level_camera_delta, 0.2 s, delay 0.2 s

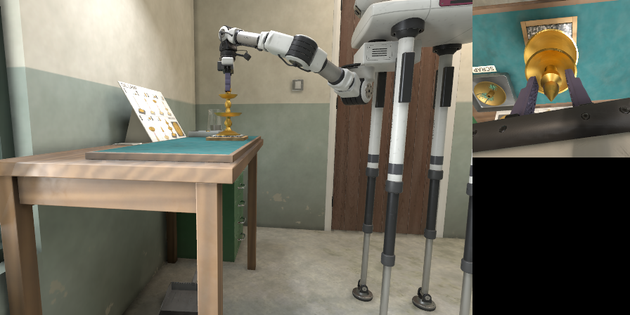R -36 -146 1224, -1 100 0, -1 0 -100, 43. Base. Camera 894, 0 12 99, 100 0 0

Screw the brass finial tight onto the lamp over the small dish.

R500495500500500500507
